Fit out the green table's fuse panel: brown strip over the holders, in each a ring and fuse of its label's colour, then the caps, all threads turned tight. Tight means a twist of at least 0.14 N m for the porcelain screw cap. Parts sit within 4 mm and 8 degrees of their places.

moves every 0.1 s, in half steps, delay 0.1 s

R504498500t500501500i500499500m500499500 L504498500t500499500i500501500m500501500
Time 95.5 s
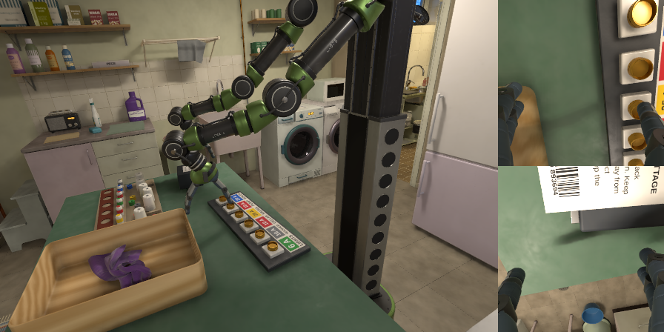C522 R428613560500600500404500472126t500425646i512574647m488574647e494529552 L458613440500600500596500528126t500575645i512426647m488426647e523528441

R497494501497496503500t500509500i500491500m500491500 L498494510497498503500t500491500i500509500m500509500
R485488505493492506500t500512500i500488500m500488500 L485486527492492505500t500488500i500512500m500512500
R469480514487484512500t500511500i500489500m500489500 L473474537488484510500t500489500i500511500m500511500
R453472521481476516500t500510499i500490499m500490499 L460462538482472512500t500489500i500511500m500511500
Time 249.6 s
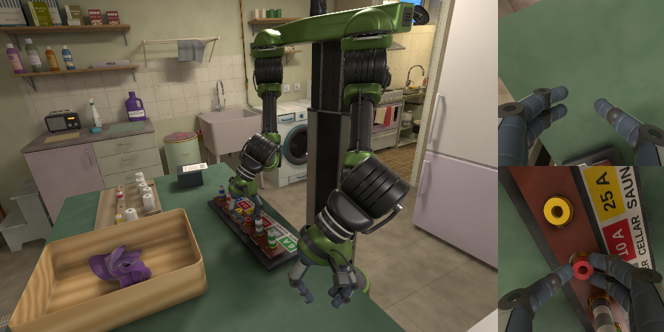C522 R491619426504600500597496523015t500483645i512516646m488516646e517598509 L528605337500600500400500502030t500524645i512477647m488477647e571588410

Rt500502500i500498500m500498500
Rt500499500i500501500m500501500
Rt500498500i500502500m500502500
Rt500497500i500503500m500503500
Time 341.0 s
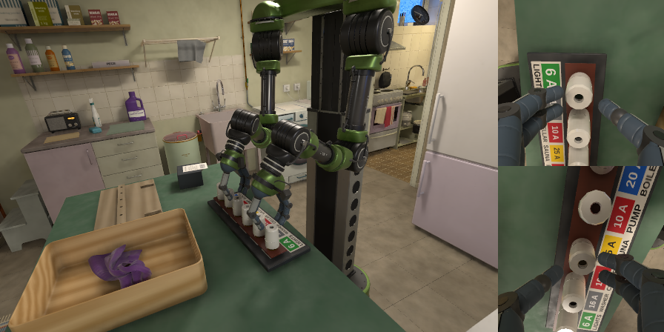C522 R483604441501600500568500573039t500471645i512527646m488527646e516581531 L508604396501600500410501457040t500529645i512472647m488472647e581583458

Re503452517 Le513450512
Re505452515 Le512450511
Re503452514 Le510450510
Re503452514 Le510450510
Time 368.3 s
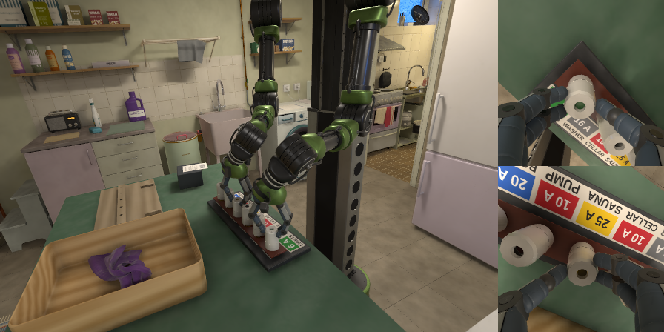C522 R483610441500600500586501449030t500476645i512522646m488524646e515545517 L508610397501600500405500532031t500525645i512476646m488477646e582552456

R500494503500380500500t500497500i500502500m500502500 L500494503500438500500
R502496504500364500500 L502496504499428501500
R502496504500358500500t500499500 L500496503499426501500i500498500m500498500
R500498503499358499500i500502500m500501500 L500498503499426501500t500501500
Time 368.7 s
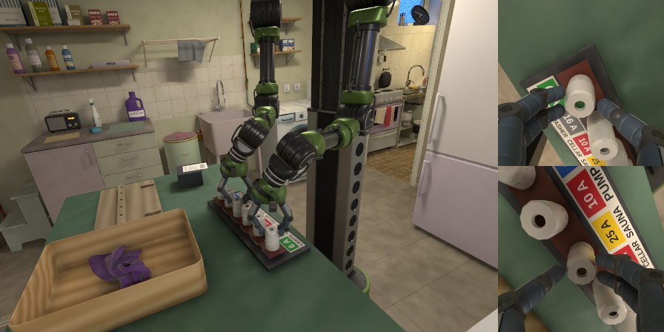C522 R483610441500600501599500511036t500473645i512525646m488526646e517549526 L508610397500600501400500498035t500527645i512474647m488475646e584553460

R499500501499362499500t500499500m500501500 L499500501500428500500
R499500499497366500500i500500501m500499500 L499502501499432499500i500501500
R497500497496396502500i500496500m500496500 L500502500499446499500t500496500i500505500m500504500
R497502500496438502500
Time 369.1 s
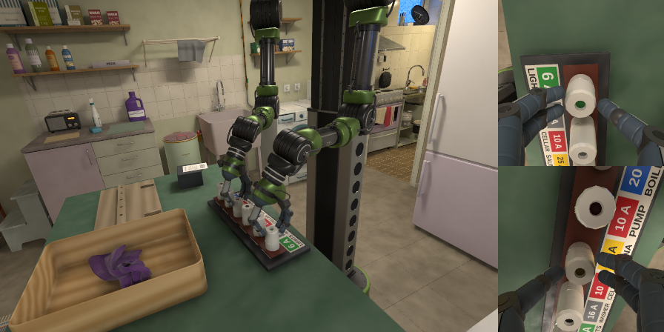C522 R483610441501600502561498579037t500472645i512526647m488526646e518551537 L508610397501600501409501458037t500528645i512473647m488473646e587553463

R499502501499500501500i500496500m500496500 L501500501499500501500i500505500
R502502504500560500500t500502500i500499500m500499500 L502500504499532501500t500501500i500501500m500499500
R502500504500604500500t500508499i500496499m500495499 L503500503500554500500t500496499i500505499m500503500
R501500501499628501500t500514496i500491497m500491497 L501500501500566500500t500490497i500508497m500507498
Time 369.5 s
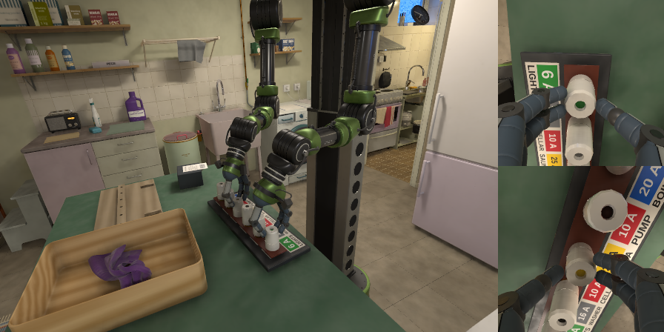C522 R483610442500600501563499577033t500472645i512522646m488523646e518552538 L508610397500600500408500460032t500526645i512476647m488476646e587553463

R500498500500638503500t500516495i500489497m500489497 L501500501501572501500t500485495i500511496m500510497
R501498501500640503500i500490497m500489497 L500500503501574501500
R500498503500642503500t500515496i500489497m500488497 L500498503501574501500t500490497i500508498m500507498
R499498501500642503500 L500498503500574500500
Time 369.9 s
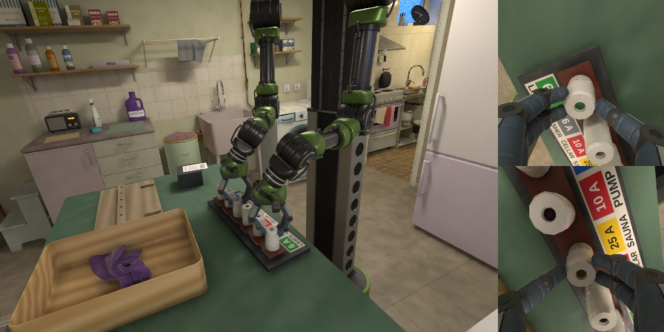C522 R483611441501600501600499510028t500475644i512520646m488522646e518550529 L508610397500600500400500500028t500523644i512478646m488478646e585553461

R497496503500622503500t500508498i500494498m500493498 L500498503500562500500t500495499i500504499m500504499
R497494503500578503500t500500499i500499500m500499500 L500496503500540500500t500499500i500501500m500501500
R499494501501516501500t500498500i500501500m500501500 L500494503500508500500t500501500i500499500m500499500
R499494501500446500500t500497500i500502500m500502500 L500494503500472500500t500502500i500498500m500497500
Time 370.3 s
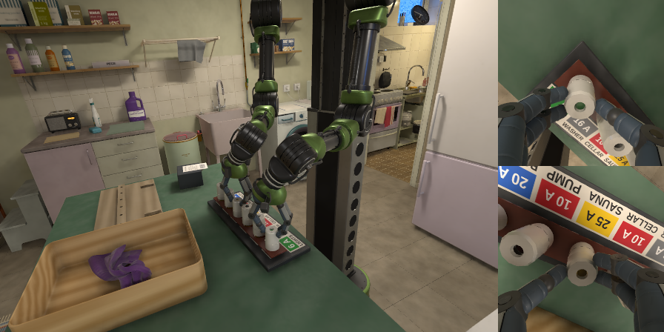C522 R483610441499600500586501449030t500475644i512522646m488523647e516546517 L508610397500600500405500532030t500524645i512477646m488478646e582552457

R499494501500396497500t500497500 L500494503500446500500t500502500i500498500
R500496503499368499500t500498500 L500496503500432500500
R502496504500360500500t500501500 L500496503499428501500
R502498504499358501500t500501500 L500498503499426501500
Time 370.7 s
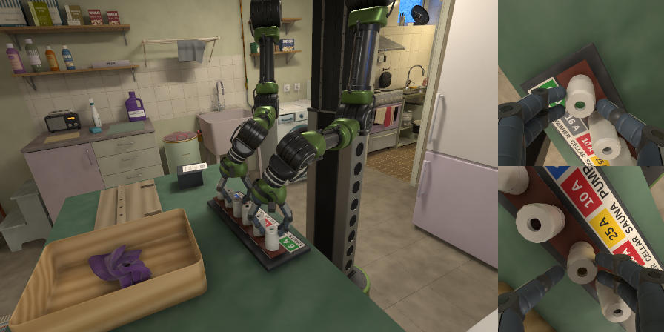C522 R483610441501600501600499503035t500472645i512524646m488525646e517548524 L508610397501600501400501503034t500526645i512475646m488475646e584553459

R500498500499360501500i500502500m500502500 L500498503499426501500i500498500m500499500
R499500499497364500500t500499500i500503500 L499500501500430500500t500501500m500498500
R499502499497380500500t500498501i500497500m500496500 L499502501499438499500t500497501i500504501m500504501
R497502500497420500500t500502500i500497500m500497500 L500502500499460499500m500504501
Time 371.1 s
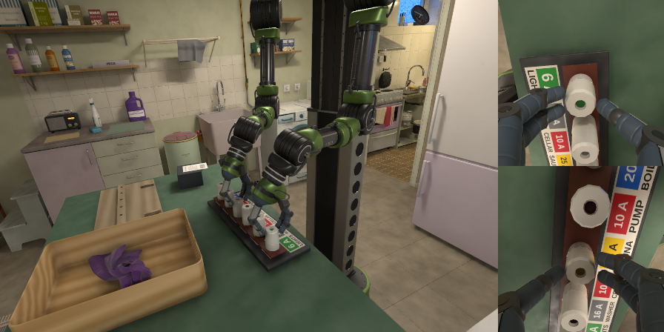C522 R483610441500600502567499574036t500473645i512526646m488526646e518551536 L508610397500600501408501462036t500527645i512474646m488474646e587553463

R499500501497472500500t500508499i500493499m500493499 L501502501499486501500t500496500i500505500
R500500503499538501500t500504500i500497500m500500501 L501500501499520501500t500497499i500503499m500502499
R502502504500588500500t500499500i500501500m500499500 L503502503500546500500t500491497i500507497m500506498
R502502504500620500500t500505499i500497499m500495499 L501502501500562500500t500486495i500511496m500510496
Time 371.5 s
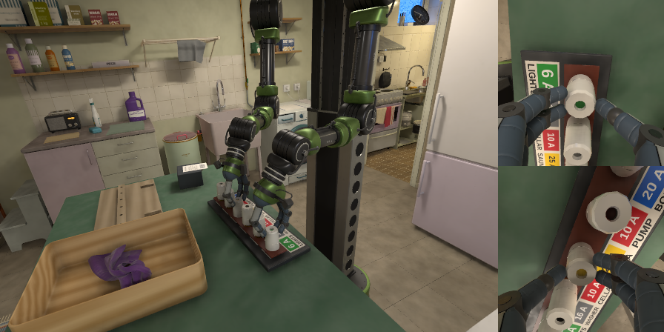C522 R483610441500600501558499581031t500474645i512522646m488523647e518552538 L508610397500600500410500457031t500525645i512476647m488477647e587553463

R501500501499634501500t500512497i500492498m500490497 L501500501500570500500t500485494i500512496m500510496
R500498500500640503500t500516495i500489497m500487496 L501500501500572500500t500484495i500513497m500511497
R500498500500642503500 L501498501501574501500i500513496
R500498500500642503500t500515495i500489497m500486496 L501498501501574501500
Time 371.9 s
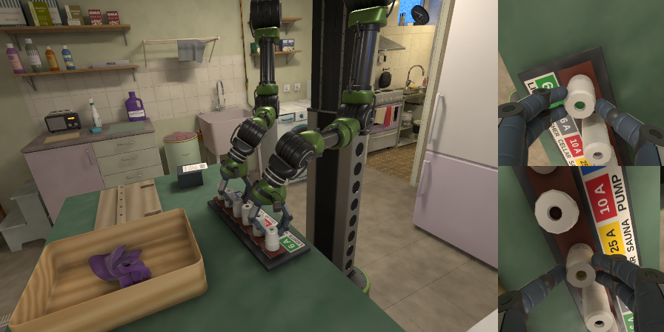C522 R483611442501600501598499518028t500476645i512520646m488523647e518550531 L508610397501600500400501495028t500523644i512477646m488478646e586553461

R499496501500636503500 L499498501501570501500
R497496500500596503500 L499498501500550500500
R496496502501552501500 L499498501500528500500
hold
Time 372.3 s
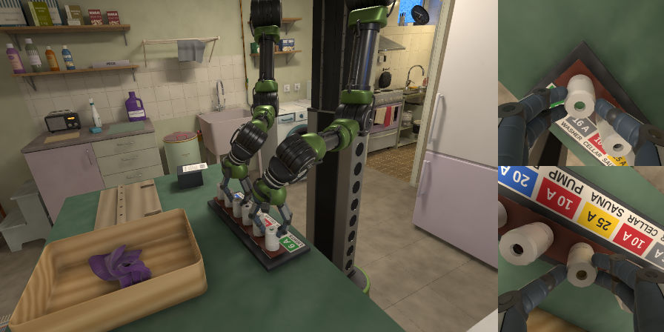C522 R483611442500600500587500451028t500477644i512520646m488523647e516546518 L508610397501600500405500531028t500523645i512477646m488478646e582552457

hold
hold
R497496500t500510497i500491497m500488496 Lt500489497i500510498m500508498
R497494500500494500500t500503499i500497499m500496499 L500496500500496500500t500496499i500503499m500503499
R497494500500464500500t500499500i500501500m500501500 L500496500500480500500t500501500i500499500m500499500
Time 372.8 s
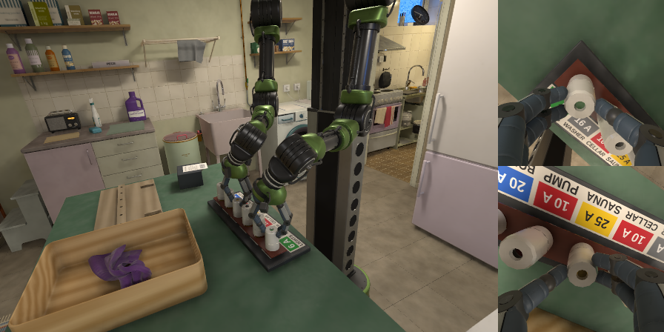C522 R483611442500600501585500447028t500477645i512521646m488523647e515545516 L508610397501600500406500533029t500523645i512477646m488478646e582552456

R497492500500428500500t500498500i500502500m500502500 L500496500499462501500t500502500i500498500m500498500
R500494500499402499500t500497500i500503500m500503500 L501496501499448501500t500503500i500497500m500497500
R501496501499390499500t500497500 L500496503499442501500
R502498504499388501500t500498500 L502496504500442500500
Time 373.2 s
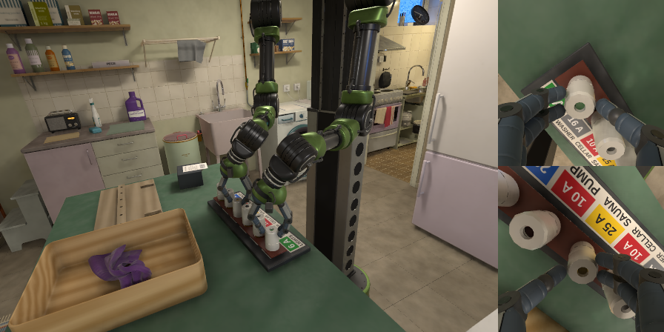C522 R483610441500600501599500485034t500474645i512525647m488526647e516547521 L508610397500600500401500512034t500526645i512474647m488475646e583552458

R500498503499386501500i500502500m500502500 L500498506500442500500i500499500m500498500
R500498503499386501500t500499500 L500498503500442500500t500501500i500499500
R499498501499386499500i500502500 L499498501500442500500
R499500501499388499500t500499501m500500499 L499500501497442500500t500501500m500499500
